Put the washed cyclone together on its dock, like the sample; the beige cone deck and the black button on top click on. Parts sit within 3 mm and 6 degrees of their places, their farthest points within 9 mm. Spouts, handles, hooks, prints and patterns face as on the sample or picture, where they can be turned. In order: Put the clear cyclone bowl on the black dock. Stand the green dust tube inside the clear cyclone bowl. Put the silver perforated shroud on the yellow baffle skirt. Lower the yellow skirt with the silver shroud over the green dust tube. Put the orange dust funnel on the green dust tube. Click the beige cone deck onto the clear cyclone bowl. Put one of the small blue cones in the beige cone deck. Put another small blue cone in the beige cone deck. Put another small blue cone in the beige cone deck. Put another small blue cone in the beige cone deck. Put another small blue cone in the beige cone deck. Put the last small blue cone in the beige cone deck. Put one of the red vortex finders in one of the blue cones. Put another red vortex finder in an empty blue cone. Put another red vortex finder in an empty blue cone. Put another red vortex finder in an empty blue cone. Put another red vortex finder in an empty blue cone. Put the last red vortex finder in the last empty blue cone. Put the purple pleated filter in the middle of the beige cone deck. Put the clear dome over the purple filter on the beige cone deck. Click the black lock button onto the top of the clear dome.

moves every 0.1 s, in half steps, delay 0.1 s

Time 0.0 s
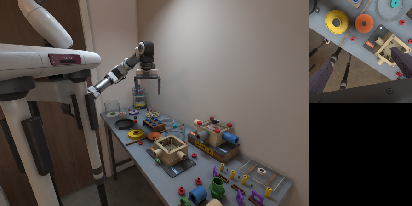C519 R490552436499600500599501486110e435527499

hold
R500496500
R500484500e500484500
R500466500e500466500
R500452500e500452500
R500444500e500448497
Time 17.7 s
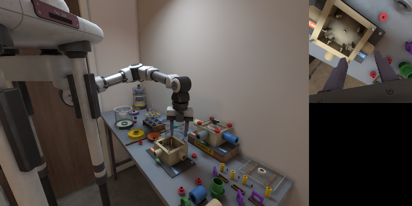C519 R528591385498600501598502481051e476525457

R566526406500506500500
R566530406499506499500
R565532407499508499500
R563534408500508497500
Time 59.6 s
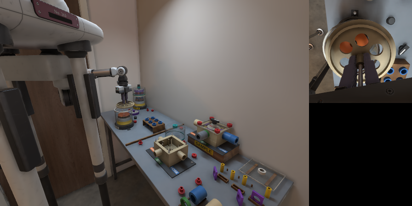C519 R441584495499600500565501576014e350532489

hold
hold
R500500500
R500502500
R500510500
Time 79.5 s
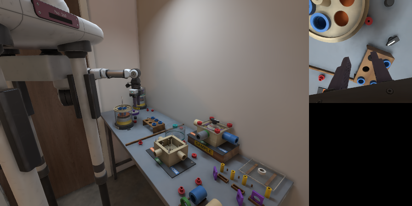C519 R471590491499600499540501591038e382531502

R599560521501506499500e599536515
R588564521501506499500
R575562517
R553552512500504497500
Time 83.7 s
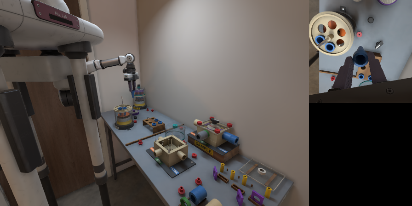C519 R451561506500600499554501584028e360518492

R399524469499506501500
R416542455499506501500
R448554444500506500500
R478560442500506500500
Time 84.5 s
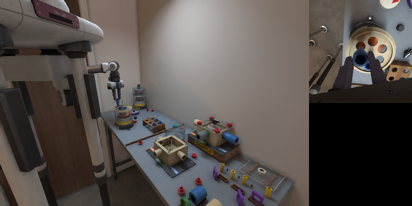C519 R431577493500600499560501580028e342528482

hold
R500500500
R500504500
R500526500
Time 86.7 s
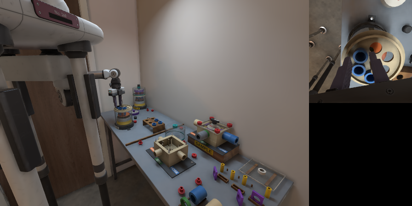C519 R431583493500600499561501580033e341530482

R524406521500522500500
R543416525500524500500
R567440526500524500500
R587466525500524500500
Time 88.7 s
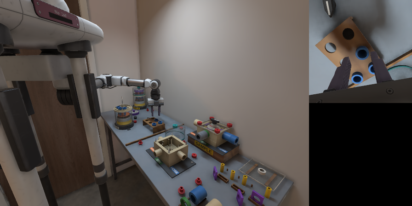C519 R500608485499600500599501514038e412542504

hold
hold
R500514500
R500528500
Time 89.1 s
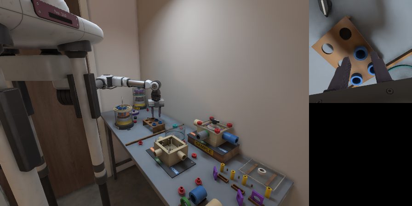C519 R500609485499600499599501514038e412542504

R500530500
R500520500
R500512500
R500508500
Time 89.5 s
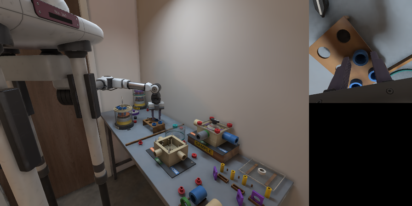C519 R500614485499600499599501514038e413545503

hold
hold
R500500500501500499488
hold
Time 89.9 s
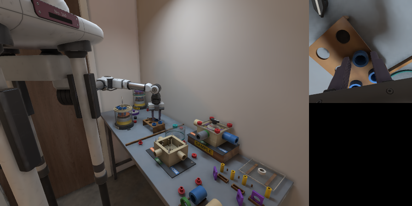C519 R501614485499600500599501514038e413545504

R500500500500500500500
hold
hold
hold
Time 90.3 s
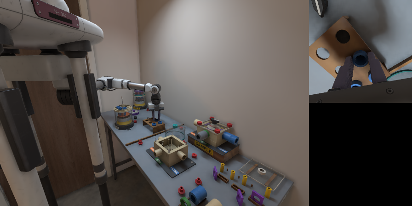C519 R501614485499600500599501514028e413545504

hold
R500500500500500500497
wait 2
R500486500
R500470500
R499446501
R496428501500502500500
R482416505500514500500
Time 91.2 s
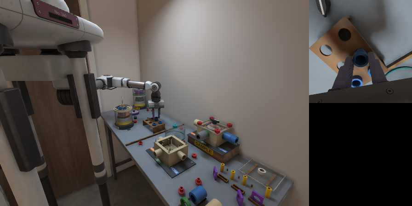C519 R500607485499600500599501514028e412540504

R462414505500526500500
R441416507500536500500
R425422511500538500500
R413428516500540500500
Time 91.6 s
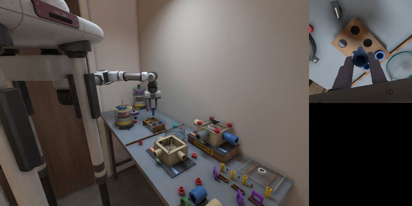C519 R492589487500600500600500494028e400531504

R404436516499540501500e407486493
R397446514499540501500
R393456516500540503500
R390466516501540501500
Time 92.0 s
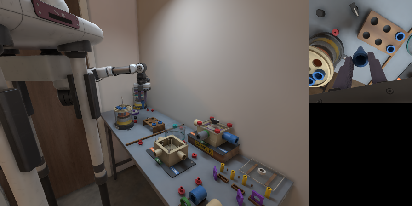C519 R472576490500600499594500466028e380529501

R391478517500540500500e392480462
R404496516499538501500e399484461
R422510511499538501500
R455524506499538501500
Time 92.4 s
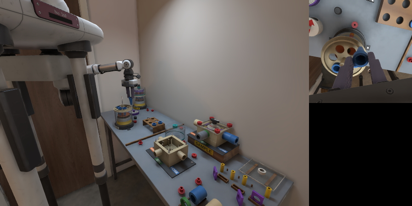C519 R451573493500600499581500442028e360528494

R483530503500534500500
R500522500501522501500
hold
hold
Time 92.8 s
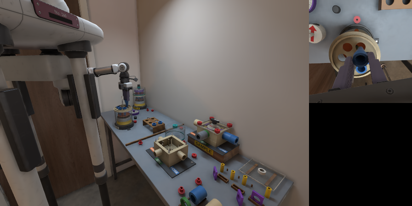C519 R447577494500600499568500426028e358532494

R500500500
R500504500
R500526500
R500548503
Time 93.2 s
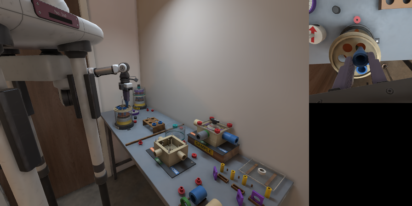C519 R447579493499600500568500427028e358533494

R500554503
R500544500499500499500
R500530500
R500520500
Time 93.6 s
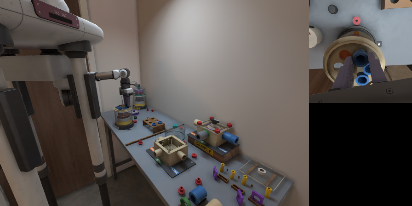C519 R447589494500600499568499427028e357538494

R500510500
R500504500
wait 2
R500500500500500500505
hold
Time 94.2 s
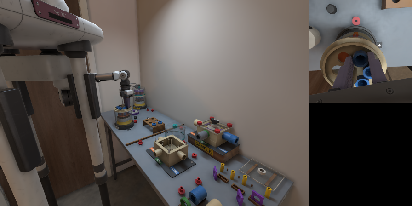C519 R447590494500600499568499427028e357538494

hold
hold
R500494500
R500482500
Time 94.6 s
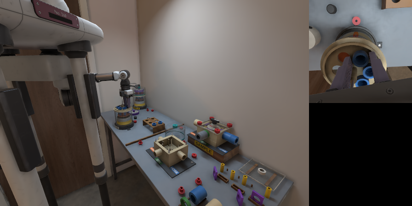C519 R447590494500600499568499427033e357538494

R511474494500496500500
R532474484500490500500
R556482471500486500505
R576492462500482500500
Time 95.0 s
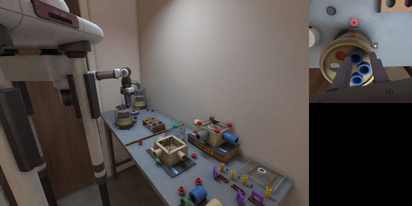C519 R453585491500600499572499431033e363535497

R586508455500478500500
R593522450500476500500
R595534450500476500500
R595542450500476500500
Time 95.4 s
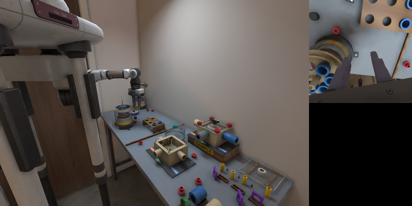C519 R472589481499600499583500444038e384533503

R590548453499476499500
R583552455499478499500
R573552462500478500500
R563550466501478499500e575532497
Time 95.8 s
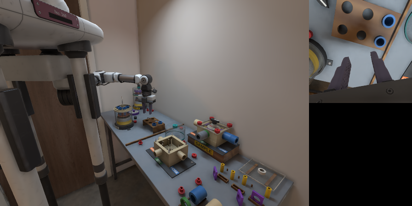C519 R489599472499600499591501458038e405536504

R548546474501478499500e554528496
R531544482499482499500e538526495
R517532491500488500500
R506514497
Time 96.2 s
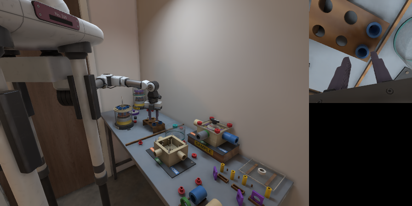C519 R496608468499600499595501470038e414541503

hold
hold
hold
R500514500
R500528500
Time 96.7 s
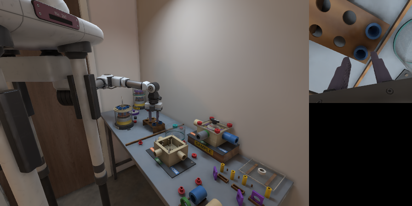C519 R496608468499600500595501470038e414542503

R500530500
R500522500
R500512500
R500506500
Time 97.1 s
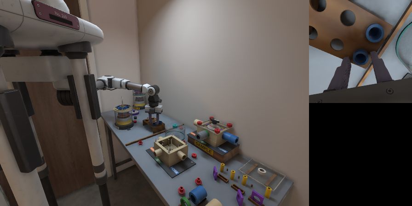C519 R496614468499600500595501470038e414544503

hold
hold
R500500500499500499488
hold
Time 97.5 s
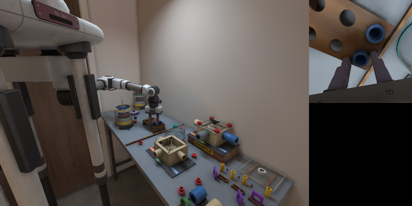C519 R496614468499600500595501470038e414544503

hold
hold
hold
hold
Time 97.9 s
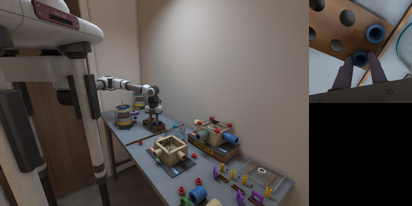C519 R496614468499600499595500470029e414545503

hold
R500500500501500501497
R500500500501500501497
R500500500500500500497
hold
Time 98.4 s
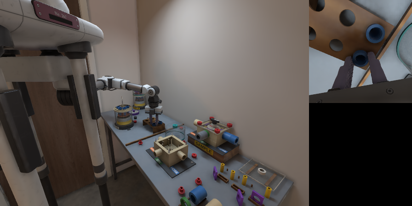C519 R496614468499600500595501470029e414544503

R500498500
R500486500
R500468500
R499440501
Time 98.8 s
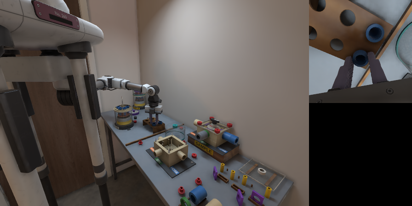C519 R496611468499600499595501470029e414543503

R496418504
R475408520500496500500
R450412538500494500500
R429426554500492500500
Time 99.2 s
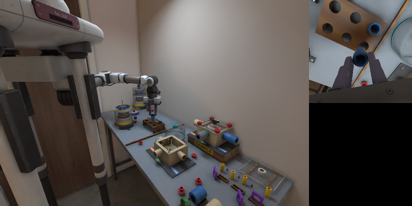C519 R491594472499600500596500472029e407534504

R420438559500490500500
R416444564499490501500
R416446564499490501500e402484489
R415448562501492501500e406490485
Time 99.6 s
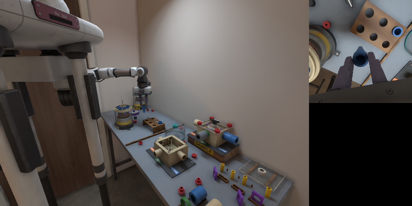C519 R475581484500600499598500479029e386529502

R415450562501492501500
R411458564500492500500
R403468562499490501500
R396484553499490501500
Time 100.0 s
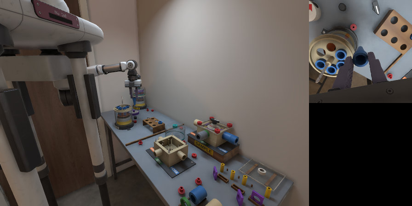C519 R456572497500600499599500485029e367528497

R395498540501492501500e400480448
R404510513501492501500e407476444
R421518490501490501500e426490450
R454526484500492500500e456510471
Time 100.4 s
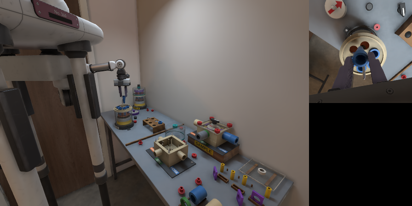C519 R437573501500600499600500491029e348526487

R484530493500494500500
R499520499499496501500
hold
R500500500
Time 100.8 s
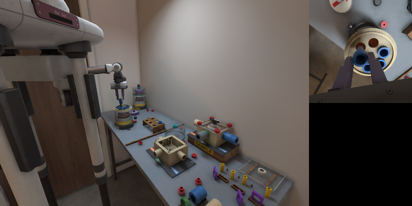C519 R434577500499600499600500494029e346527485

hold
R501504501
R501524501
R500546500
R500554500
